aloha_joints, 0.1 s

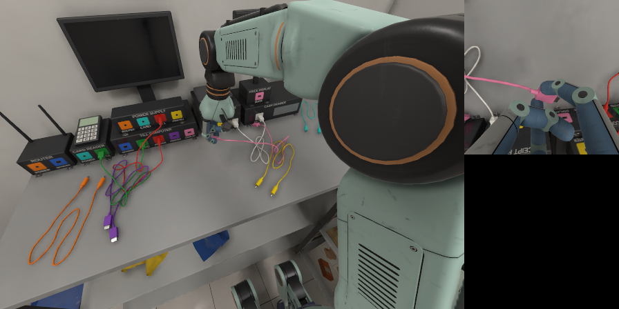R joints -7 8 84 3 70 -51, 509 80 112, 6 10 -99, 54 84 11, 22, tips 0 29 102, 13 -1 144, -15 1 145. Torso joints 48. Base. Head -21 47. Camera 90 182 490, 64 -24 -73, -35 -94 0
[-0.128, 0.143, 1.471, 0.061, 1.220, -0.893, 0.15, 0.000, 0.029, 0.102, 0.013, -0.001, 0.144, -0.015, 0.001, 0.145, 0.048, 0.000, 0.000, 0.000, -0.360, 0.820]

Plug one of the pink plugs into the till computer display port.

[-0.214, 0.181, 1.444, 0.039, 1.203, -0.805, 0.12, 0.000, 0.028, 0.102, -0.011, -0.003, 0.131, 0.010, -0.002, 0.131, 0.048, 0.000, 0.000, 0.000, -0.360, 0.820]
